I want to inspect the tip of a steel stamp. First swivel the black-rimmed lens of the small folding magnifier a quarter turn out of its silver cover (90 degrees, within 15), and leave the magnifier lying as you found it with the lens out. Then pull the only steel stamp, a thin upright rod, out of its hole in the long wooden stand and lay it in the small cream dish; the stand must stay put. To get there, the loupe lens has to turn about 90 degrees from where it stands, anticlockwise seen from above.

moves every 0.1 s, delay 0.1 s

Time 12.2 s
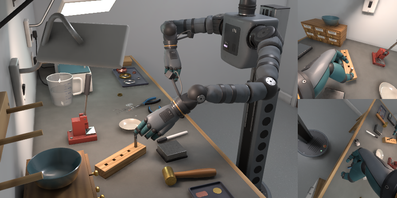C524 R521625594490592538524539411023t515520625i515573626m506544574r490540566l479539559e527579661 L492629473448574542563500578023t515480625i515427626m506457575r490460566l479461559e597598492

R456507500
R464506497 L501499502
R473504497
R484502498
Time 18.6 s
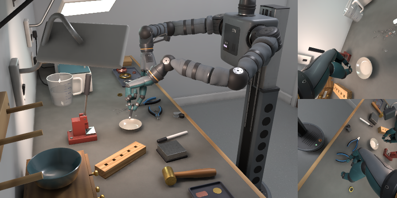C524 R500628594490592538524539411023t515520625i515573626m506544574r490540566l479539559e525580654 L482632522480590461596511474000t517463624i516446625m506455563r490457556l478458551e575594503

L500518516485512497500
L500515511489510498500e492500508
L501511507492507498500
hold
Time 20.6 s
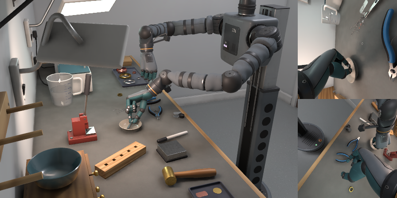C524 R500628594490592538524539411023t515520625i515573626m506544574r490540566l479539559e525580654 L482649525476582448591499458000t516463624i516446625m506455563r490457556l478458551e573599508

L501502500
L501502500
hold
hold
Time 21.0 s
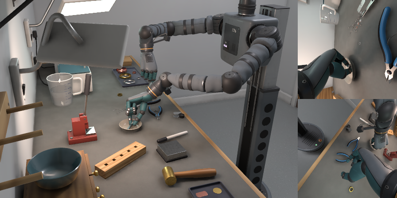C524 R500628594490592538524539411023t515520625i515573626m506544574r490540566l479539559e525580654 L482650525476582448591500458000t516463624i516446625m506455563r490457556l478458551e573599508

Lt501484494i503516493
Lt500495498i501505498
Lt500501500i500499500
Lt500501500i500499500
Lt500501500i500498500
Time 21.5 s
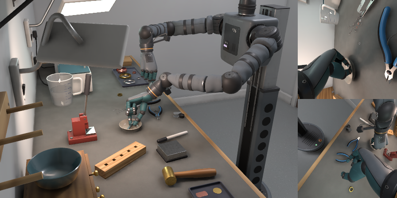C524 R500628594490592538524539411023t515520625i515573626m506544574r490540566l479539559e525580654 L482650525476582448591500458000t516465625i516444626m507455563r490457556l478458551e573599508

Lt500502500i499498500
Lt500504500i499494500m500500502r500501501l500501501
Lt500505500i499493500m500502504r500501502
Lm500501507r500502506l501502505
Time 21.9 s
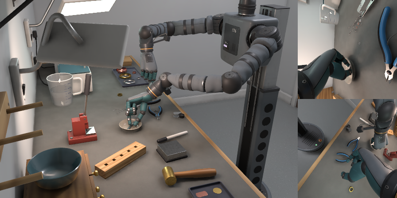C524 R500628594490592538524539411023t515520625i515573626m506544574r490540566l479539559e525580654 L482650525476582448591500458006t515469624i515438625m507457566r490458557l478459552e573599508

Lt500503500i500496500m500500504r500501504l501501504
Li500499500m500500503r500501506l501501506
Lt500499500i500501500m500500505r500501506l500501505
Lt500493499i500505499r500501504l500501503
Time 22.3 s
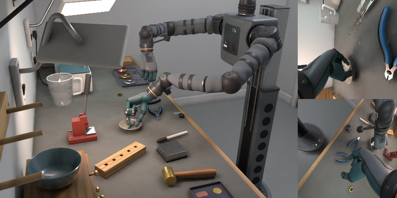C524 R500628594490592538524539411023t515520625i515573626m506544574r490540566l479539559e525580654 L482650525476582448591500458008t515470624i515437625m507457572r490460565l478461559e573599508

L502499500t501489497i501509497m500499499r500500498l500500498
L502497500i501508498m500500497r500500497l501499497
L501491500t500504501i500497501m499500502r500500501l501500501
L501484500t500502501i500499501m499500503
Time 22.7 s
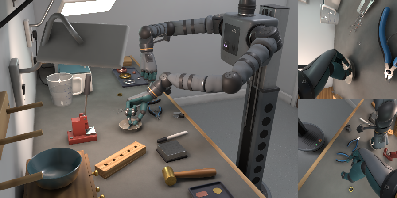C524 R500628594490592538524539411023t515520625i515573626m506544574r490540566l479539559e525580654 L482647525476582448591500458001t515465623i516441625m506457573r490460564l479461558e573599508

L503475501t500495499i501505498m500499500r500499500l500500501
L505467501t499503501i499498501m500500501r500500501l500500501
L508461501
L512459502e501481490
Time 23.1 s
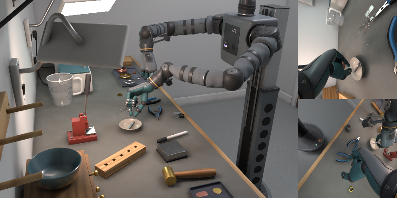C524 R500628594490592538524539411023t515520625i515573626m506544574r490540566l479539559e525580654 L484635526476582448591500458003t515466624i516440625m506457574r490460566l479461559e574593504

L516463503t500502500
L517470503
L513480503
L509488502
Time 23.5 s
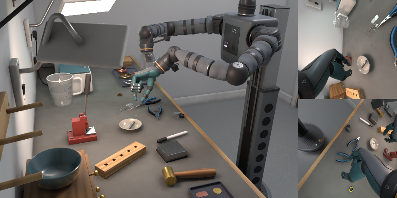C524 R500628594490592538524539411023t515520625i515573626m506544574r490540566l479539559e525580654 L490622527476582448591500458005t515468624i515439626m506457574r490460566l479461559e575588500

hold
L502498500
hold
hold
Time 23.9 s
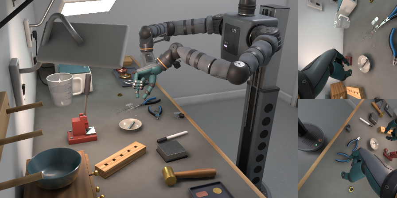C524 R500628594490592538524539411023t515520625i515573626m506544574r490540566l479539559e525580654 L491620527476582448591500458005t515468624i515439626m506457574r490460566l479461559e576587500

hold
hold
hold
hold
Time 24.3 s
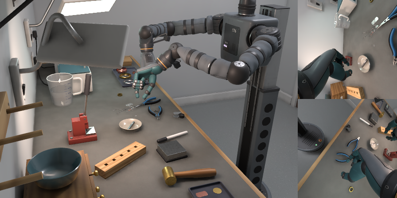C524 R500628594490592538524539411023t515520625i515573626m506544574r490540566l479539559e525580654 L491620527476582448591500458005t515468624i515439626m506457574r490460566l479461559e576587500

hold
hold
hold
hold
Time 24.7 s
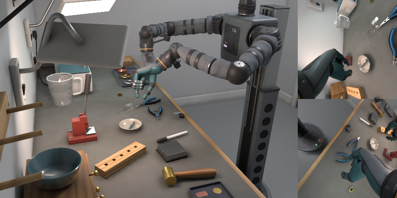C524 R500628594490592538524539411023t515520625i515573626m506544574r490540566l479539559e525580654 L491620527476582448591500458005t515468624i515439626m506457574r490460566l479461559e576587500

done
